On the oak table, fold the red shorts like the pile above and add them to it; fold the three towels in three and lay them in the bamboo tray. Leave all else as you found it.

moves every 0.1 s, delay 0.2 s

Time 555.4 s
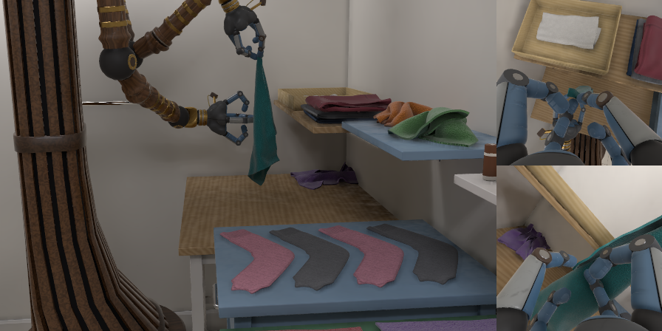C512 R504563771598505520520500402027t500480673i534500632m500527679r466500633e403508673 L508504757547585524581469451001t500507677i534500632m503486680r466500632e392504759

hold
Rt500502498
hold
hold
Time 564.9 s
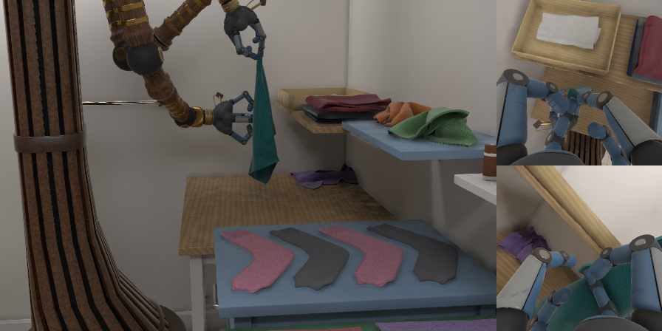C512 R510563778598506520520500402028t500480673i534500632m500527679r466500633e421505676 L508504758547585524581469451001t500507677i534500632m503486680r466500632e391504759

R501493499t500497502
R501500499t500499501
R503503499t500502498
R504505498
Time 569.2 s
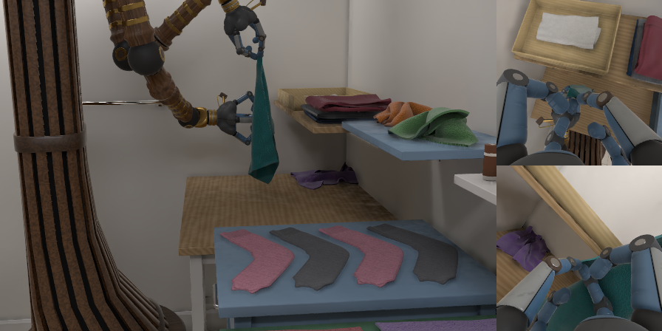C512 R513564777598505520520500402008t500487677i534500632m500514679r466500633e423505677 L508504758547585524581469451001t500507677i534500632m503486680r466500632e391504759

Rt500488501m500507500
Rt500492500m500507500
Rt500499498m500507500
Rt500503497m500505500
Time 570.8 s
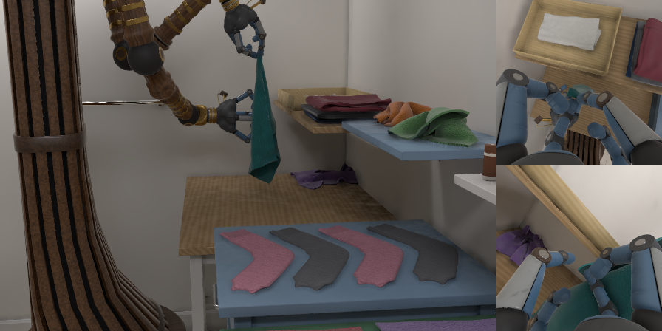C512 R513562776599506516516500401032t500475677i534500632m500527679r466500633e423505678 L508502757547585525583468453001t500507677i534500632m503486680r466500632e393503758

R500491497500505499500 L499493497500497499500
R499490498500505500500 L499493496500496500500
R499490497500505500500 L499492496500496500500
R500490496500505500500 L499491495500496499500
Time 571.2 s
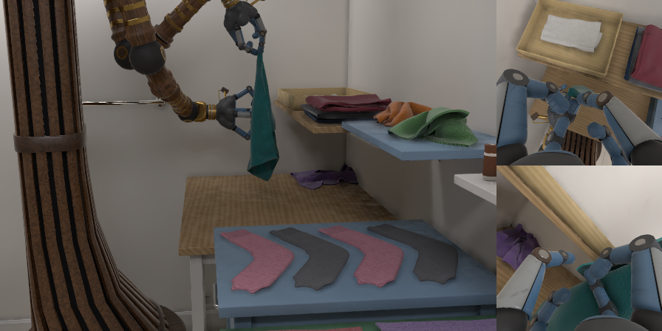C512 R513558775599505509509500400032t500475677i534500632m500527679r466500633e424504679 L508500755546585527585468458001t500507677i534500632m503486680r466500632e394502755

R500490497500506500500e510497507 L499492495500496499500
R499490497500506500500e511496508 L499492496500496499500
R499491497500506500500e508496508 L499491496500496499500
R499491497500506500500 L499491496500496499500
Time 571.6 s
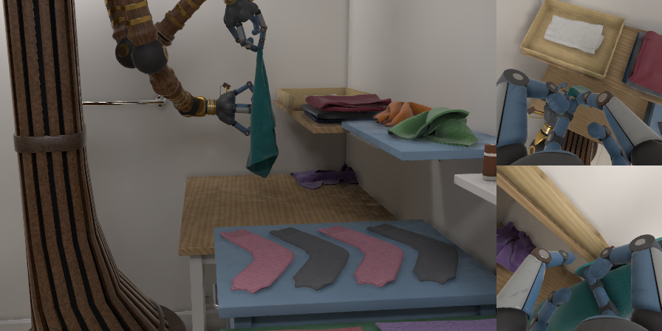C512 R514554773600506500500500400032t500475677i534500632m500527679r466500633e426504681 L508496753545584530587466463001t500507677i534500632m503486680r466500632e396501752

R499491497500506499500 L499491496500496499500e504495486
R500491496500506499500 L499491496500496499500e503495484
R500492496500506500500 L499491495501496499500e504494485
R500492497500506500500 L499492496501496499500e504494486
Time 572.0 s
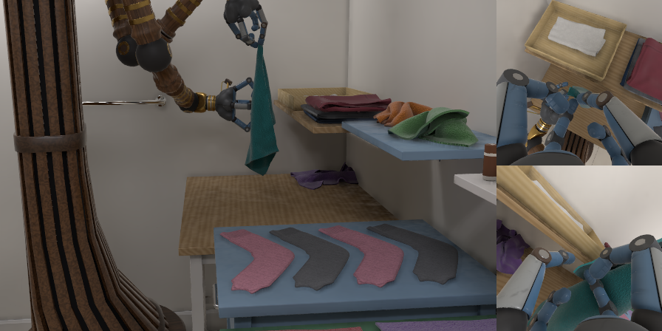C512 R514551772600505493493500400032t500475677i534500632m500527679r466500633e428503684 L508493752545584532588465468001t500507677i534500632m503486680r466500632e397500748

R500493497500506500500 L500492496500497499500e504494485
R499493497500506500500 L500492496500497500500e504494485
R500493497500506500500 L499492496500496500500e503493485
R500493497500505500500 L499492495500496499500e502493486
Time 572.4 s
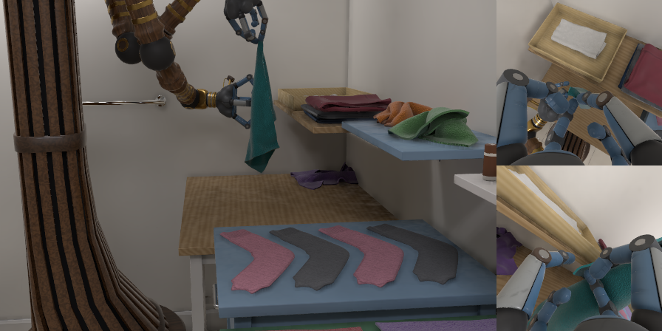C512 R514548770598505483483500401032t500475677i534500632m500527679r466500633e430501688 L509489750544583535589464473001t500507677i534500632m503486680r466500632e399497741

R499494497500505500500 L499492496500496499500e502494486
R499495497500505500500 L499493497500497499500e502494486
R499495498500504500500 L499494497501497499500e501494487
R499495498500504500500 L499494497501497499500e501493487
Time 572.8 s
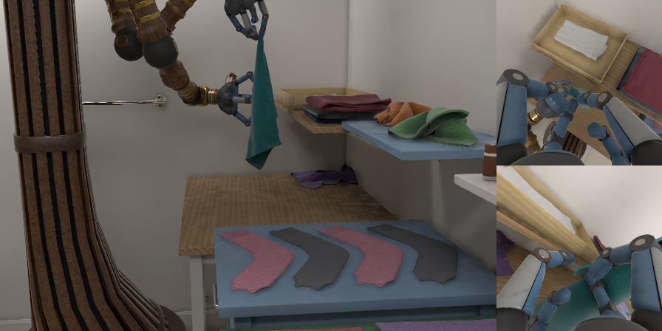C512 R514545769597505476476500403032t500475677i534500632m500527679r466500633e432500690 L509487749543583537590463477001t500507677i534500632m503486680r466500632e399495736

R500496498500504500500 L498494497500498500500e501493488
R499497498500503500500 L498495498500498500500e501494489
R499497499 Le501496493
hold
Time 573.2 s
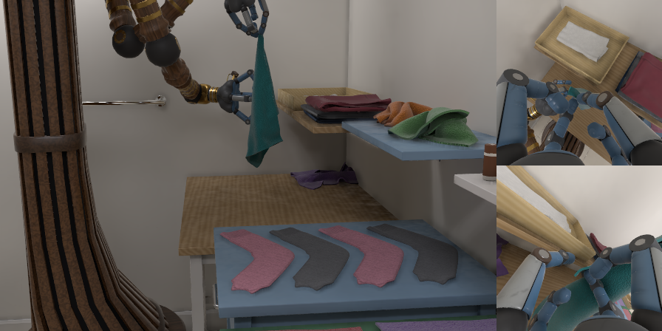C512 R514544767595505471471500404032t500475677i534500632m500527679r466500633e433499693 L509484748542582539591463481001t500507677i534500632m503486680r466500632e399492730

hold
hold
L499499500
hold
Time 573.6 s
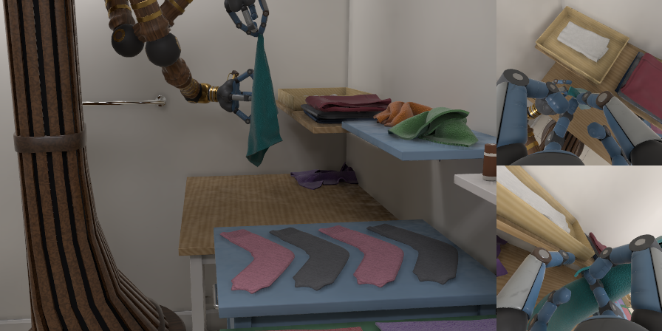C512 R514544767595506470470500404032t500475677i534500632m500527679r466500633e433499693 L509484747542582539591463481001t500507677i534500632m503486680r466500632e399492729

hold
hold
hold
hold
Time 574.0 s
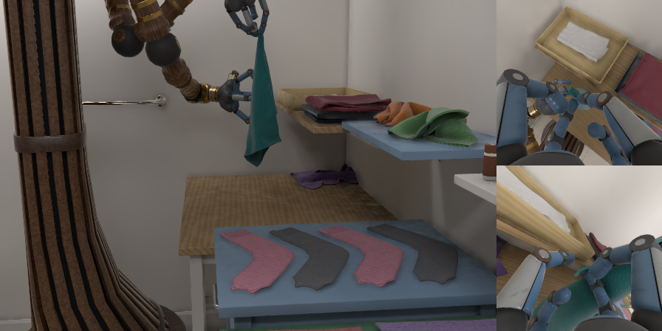C512 R514544767595506470470500404032t500475677i534500632m500527679r466500633e433499693 L509484747542582539591463481001t500507677i534500632m503486680r466500632e399492729

hold
hold
hold
hold
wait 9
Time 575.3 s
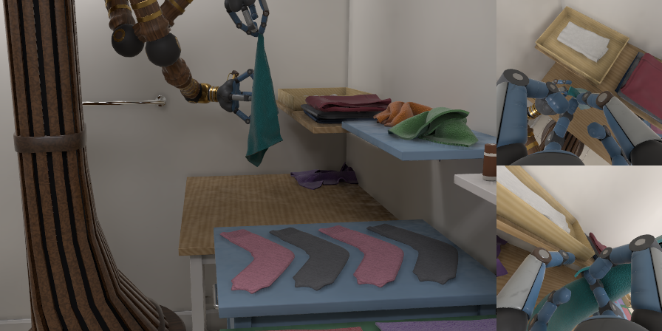C512 R514544767595506470470500404032t500475677i534500632m500527679r466500633e433499693 L509484747542582539591463481001t500507677i534500632m503486680r466500632e399492729

hold
Rt500506503m500493500
hold
Rt500507502
Rt500512498m500493500
Rt500515495m500493500
Rm500493499
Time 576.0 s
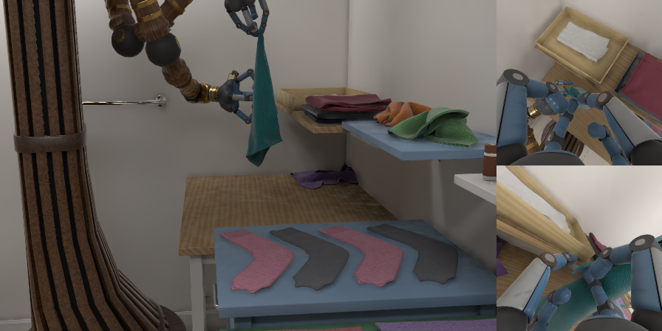C512 R514544767595506470470500404019t500482680i534500632m500521679r466500633e433499693 L509484747542582539591463481001t500507677i534500632m503486680r466500632e399492729

Rm500493498
Rt500503498m500491497
hold
Rm500490496
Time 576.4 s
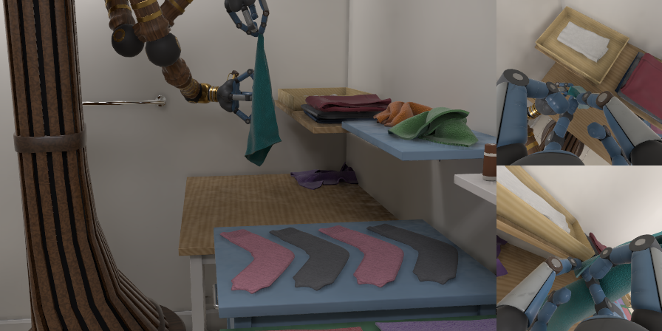C512 R514544767595506470470500404003t500493677i534500632m500515679r466500633e433499693 L509484747542582539591463481001t500507677i534500632m503486680r466500632e399492729

hold
hold
hold
hold
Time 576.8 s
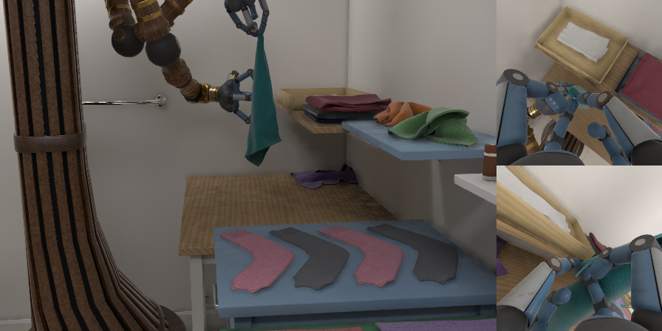C512 R514544767595506470470500404002t500492678i534500632m500513680r466500633e433499693 L509484747542582539591463481001t500507677i534500632m503486680r466500632e399492729

hold
hold
hold
hold
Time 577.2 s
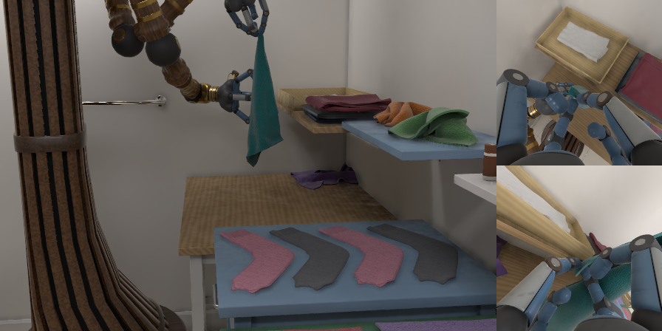C512 R514544767595506470470500404002t500492678i534500632m500513680r466500633e433499693 L509484747542582539591463481001t500507677i534500632m503486680r466500632e399492729

hold
hold
hold
hold
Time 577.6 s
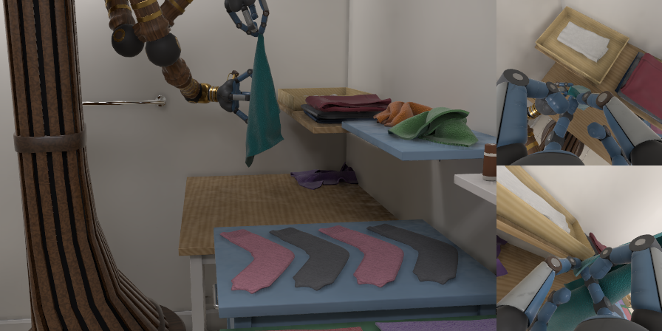C512 R514544767595506470470500404002t500492678i534500632m500513680r466500633e433499693 L509484747542582539591463481001t500507677i534500632m503486680r466500632e399492729

hold
hold
hold
hold
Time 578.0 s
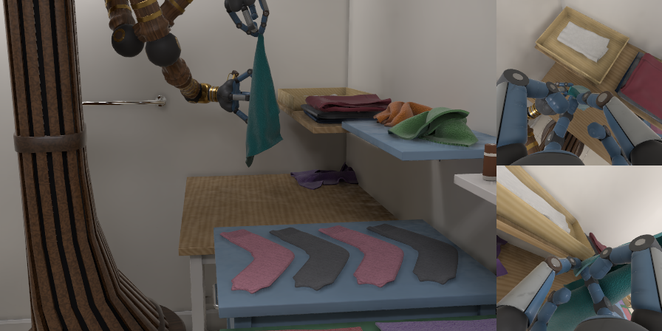C512 R514544767595506470470500404002t500492678i534500632m500513680r466500633e433499693 L509484747542582539591463481001t500507677i534500632m503486680r466500632e399492729

hold
hold
hold
hold
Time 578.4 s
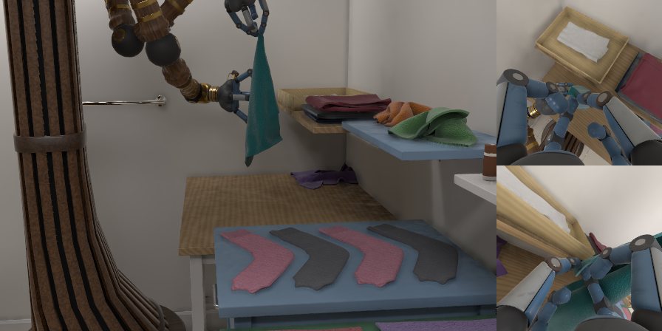C512 R514544767595506470470500404002t500492678i534500632m500513680r466500633e433499693 L509484747542582539591463481001t500507677i534500632m503486680r466500632e399492729

hold
hold
hold
hold
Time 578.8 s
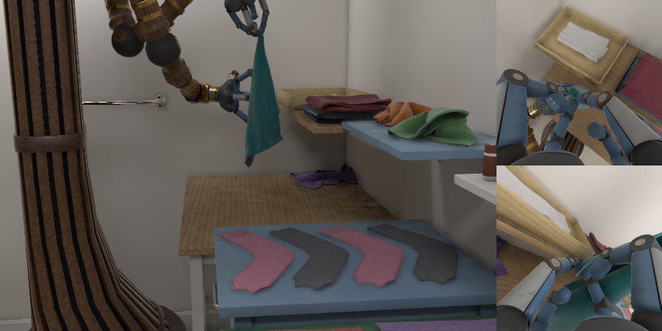C512 R514544767595506470470500404002t500492678i534500632m500513680r466500633e433499693 L509484747542582539591463481001t500507677i534500632m503486680r466500632e399492729

hold
hold
R497501498500496500500 L498500500500502500500
R495503497500492500500 L497502501500504500500e495501499
R491506495500491499500 L496504502500505500500e491502499
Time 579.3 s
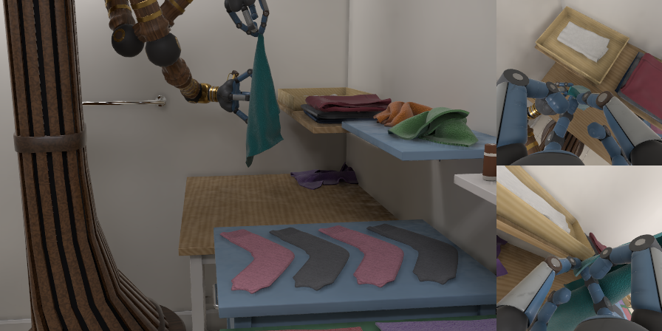C512 R514544767596505471471500404002t500492678i534500632m500513680r466500633e432500691 L509484747542582539591463481001t500507677i534500632m503486680r466500632e398492729

R489508495500490499500 L495506501500505499500e491504502
R486510495500490499500 L495508503501505500500
R485511494500490499500 L495510504501505500500
R484513494500490500500 L495511504500504500500
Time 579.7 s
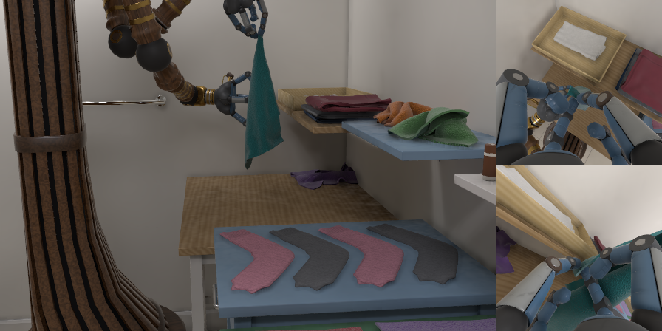C512 R511547766599506485484500401002t500491678i534500632m500513680r466500633e423505680 L508487748545582536589463474001t500507677i534500632m503486680r466500632e394494731

R483513494500490500500 L494512504500504500500
R482511493500490499500 L494511504500505500500
R481510492500490499500e437500493 L494510504500505500500
R482510492500490499500e447497493 L494509504500505500500
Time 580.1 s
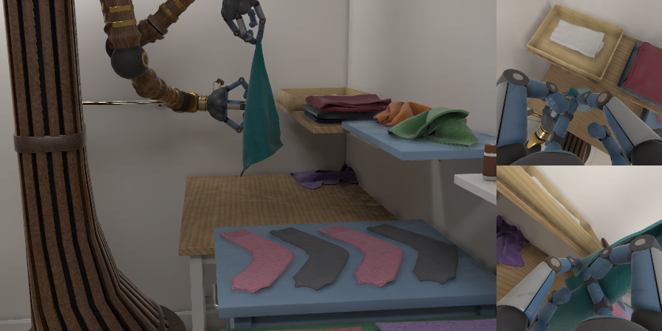C512 R505552764600506499499500400002t500491678i534500632m500513679r466500633e400508673 L507492749547582533587463468001t500507677i534500632m502486680r466500632e390498738

R483510491500490499500 L494508503500505500500
R485509489499491499500 L495507503501506500500
R485507488499492499500 L495507503501507500500
R483507486500492499500 L494507503500507500500m498508496
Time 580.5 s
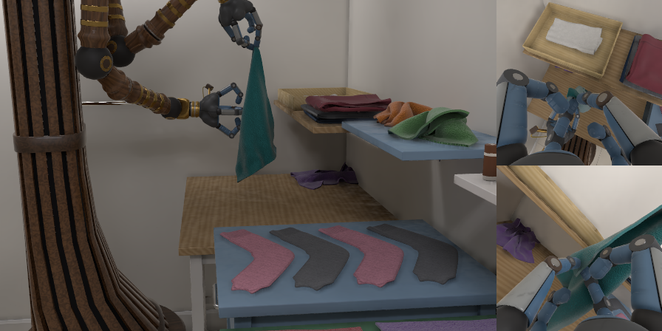C512 R498556761599506513513500401002t500491678i534500632m500513679r466500633e380506669 L504496751549582530584463461001t500507677i534500632m502487680r466500632e387501745

R482506485500492500500 L493506503500507500500
R482504485500493500500 L492505502500507500500
R483503484500493499500 L492505502500507500500
R486502485500493499500 L493505503501507500500
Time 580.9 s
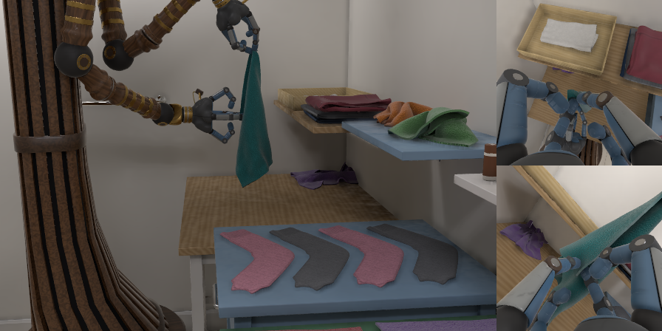C512 R491559755597506525525500403002t500491678i534500632m500513679r466500633e369504662 L502499752552581525580464451001t500507677i534500632m502487680r466500632e384504755

R489501487500493499500 L495504503501507500500
R492500491500493500500 L496503502500507500500
R494500494501493500500 L497502501500507500500
R496500497
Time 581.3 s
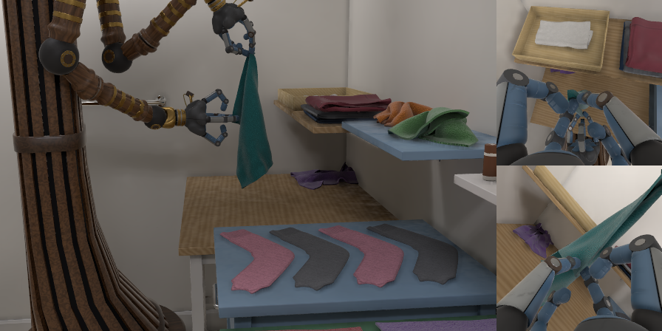C512 R485560749593506535535499407002t500491678i534500632m500512679r466500633e364502653 L500502753555581521574464443001t500507677i534500632m502487680r466500632e381506763

R498499499500499499500
hold
L498499501
hold
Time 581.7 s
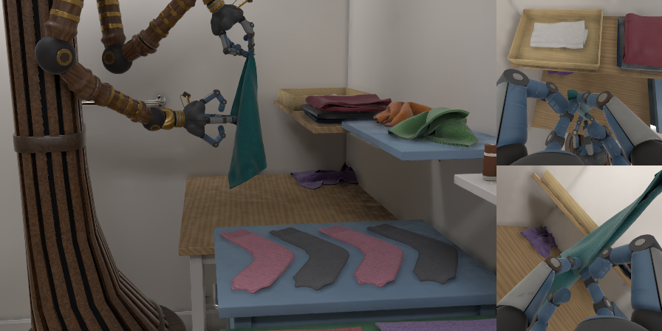C512 R484560748592505540540500408002t500491678i534500632m500512679r466500633e365502650 L500502753556581518571465439001t500507677i534500632m502487680r466500632e381507765

hold
R499500500
hold
hold
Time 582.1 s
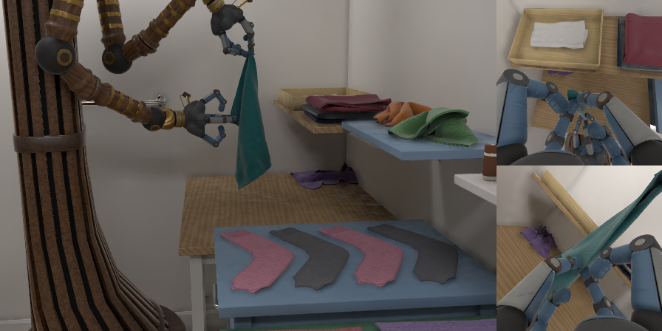C512 R484560748592505540540500408002t500491678i534500632m500512679r466500633e365502650 L500502753556581518571465439001t500507677i534500632m502487680r466500632e381507765

hold
hold
hold
hold
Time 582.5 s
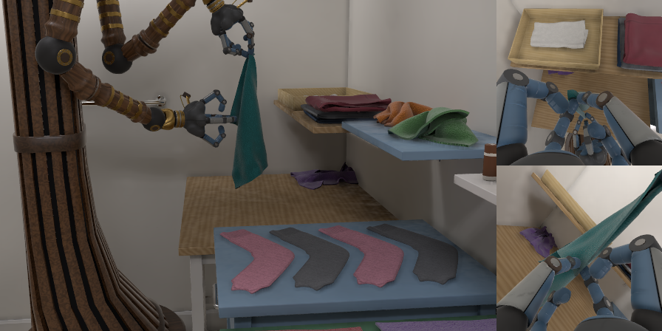C512 R484560748592505540540500408002t500491678i534500632m500512679r466500633e365502650 L500502753556581518571465439001t500507677i534500632m502487680r466500632e381507765

hold
hold
hold
hold
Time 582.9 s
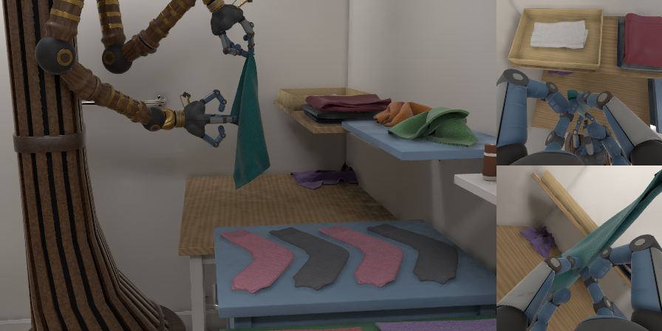C512 R484560748592505540540500408002t500491678i534500632m500512679r466500633e365502650 L500502753556581518571465439001t500507677i534500632m502487680r466500632e381507765

hold
hold
hold
hold
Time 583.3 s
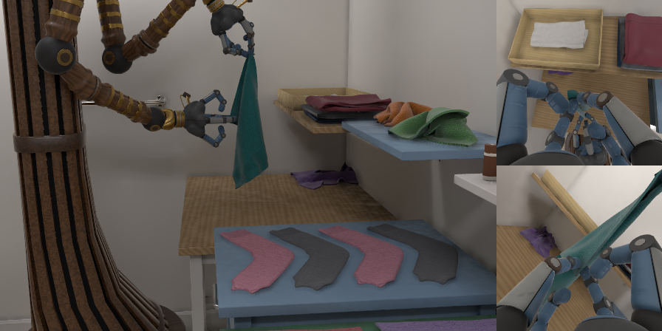C512 R484560748592505540540500408002t500491678i534500632m500512679r466500633e365502650 L500502753556581518571465439001t500507677i534500632m502487680r466500632e381507765

hold
hold
hold
hold
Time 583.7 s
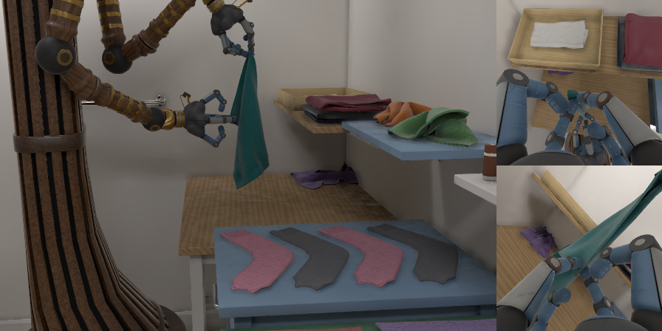C512 R484560748592505540540500408002t500491678i534500632m500512679r466500633e365502650 L500502753556581518571465439001t500507677i534500632m502487680r466500632e381507765

hold
hold
hold
hold
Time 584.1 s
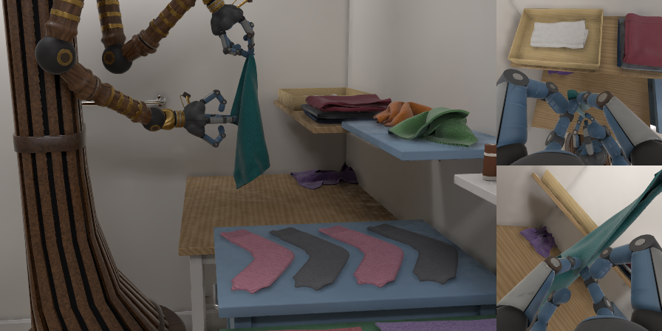C512 R484560748592505540540500408002t500491678i534500632m500512679r466500633e365502650 L500502753556581518571465439001t500507677i534500632m502487680r466500632e381507765

hold
hold
hold
hold
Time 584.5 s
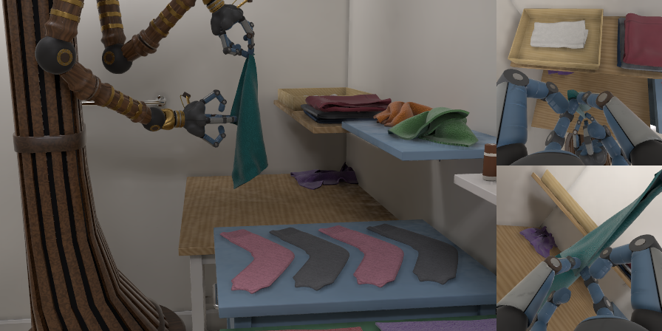C512 R484560748592505540540500408002t500491678i534500632m500512679r466500633e365502650 L500502753556581518571465439001t500507677i534500632m502487680r466500632e381507765

hold
hold
hold
hold
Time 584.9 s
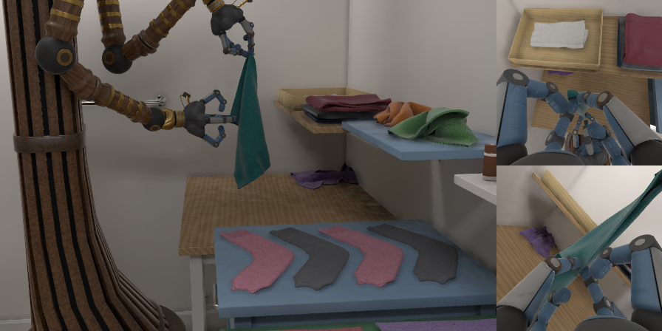C512 R484560748592505540540500408002t500491678i534500632m500512679r466500633e365502650 L500502753556581518571465439001t500507677i534500632m502487680r466500632e381507765

hold
hold
hold
hold
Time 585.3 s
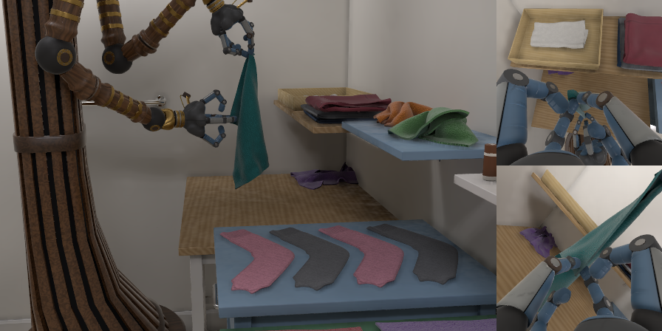C512 R484560748592505540540500408002t500491678i534500632m500512679r466500633e365502650 L500502753556581518571465439001t500507677i534500632m502487680r466500632e381507765

hold
R499499496498499500500 L499500501500501500500
R499498492496498501500 L500501502500503500500
R499498490495497501500 L500501502501503500500
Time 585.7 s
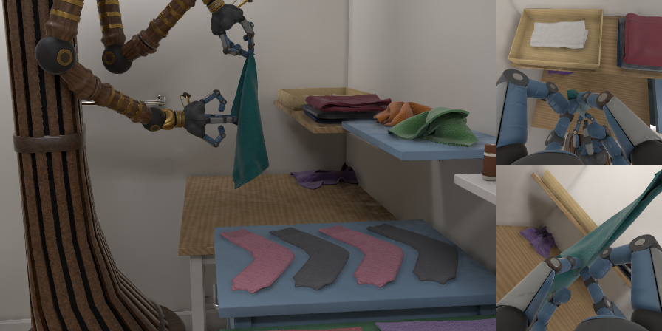C512 R484560748592505540540500408002t500491678i534500632m500512679r466500633e365502650 L500502753556581518571465439001t500507677i534500632m502487680r466500632e381507765

R499498489494497501500 L500501502501503500500
R499497488493497501500 L500502503500504500500
R499497486493497501500 L500502504500504500500
R500496486492496501500 L500502504500504500500
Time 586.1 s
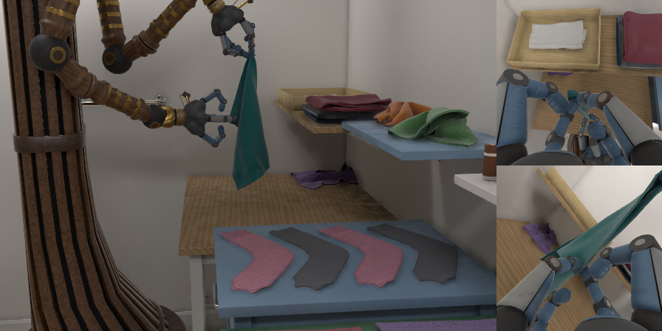C512 R484560744590510543544493410002t500491678i534500632m500512679r466500633e360499647 L501503754556581516568465435001t500507677i534500632m501487680r466500632e380507768

R500495486492496501500 L500502504500504499500
R501494485491496501500 L500503503500505499500
R501494485491496502500 L500503504500505500500
R502493485491495502500 L501503504500505500500
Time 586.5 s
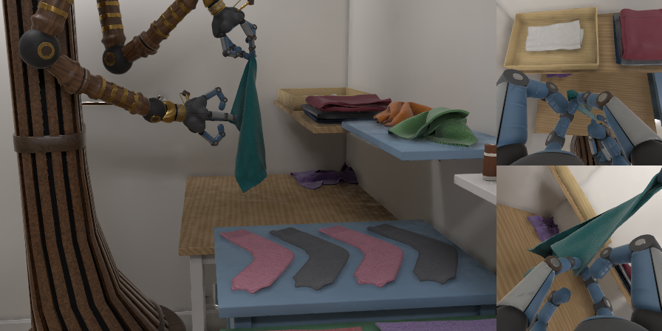C512 R484558738587518546549483415002t500490678i534500632m500512679r466500633e354496643 L501504755558581513564465431001t500507677i534500632m501487680r466500632e379508772

R501492486490495502500 L501503505501506500500
R503491485489495501500 L501503505501506500500
R503491485489495501500 L501503505500505500500
R504490486490495502500 L501503505500505500500
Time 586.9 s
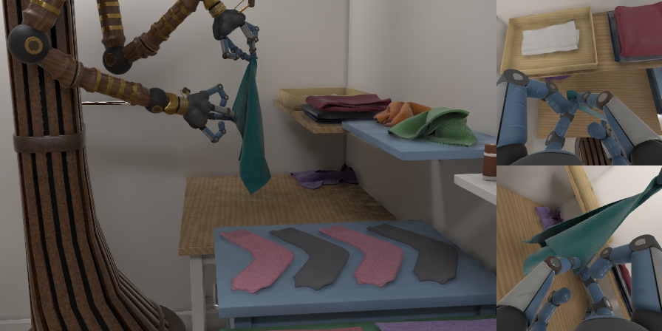C512 R485556731583527549556472422002t500490678i534500632m499512679r466500633e347493644 L502506757558581509558466426001t500507677i534500632m501487680r466500632e379508776

R505489486490495502500 L501503505500506499500
R505489486489495502500 L501503505500506499500
R506488487488495502500 L501503506501506500500
R507487488488494502500 L501504506501506500500
